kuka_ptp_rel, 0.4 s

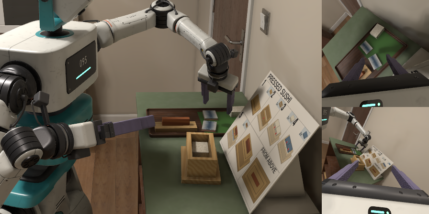R joints -3 37 47 131 -62 83 -55, 356 -250 1151, 50 86 -14, 82 -41 40, 128. L joints 109 51 -118 98 -101 97 115, 473 418 945, -2 50 -86, 94 -28 -18, 83. Torso joints 359. Base. Camera 655 -1166 1605, -22 89 -39, 97 25 3

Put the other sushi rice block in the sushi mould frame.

R: PTP_REL {A1 0.09, A2 0.13, A3 0.00, A4 0.01, A5 0.04, A6 -0.05, A7 0.14}
L: PTP_REL {A1 -3.08, A2 0.10, A3 0.19, A4 -13.57, A5 -0.35, A6 -1.69, A7 2.74}
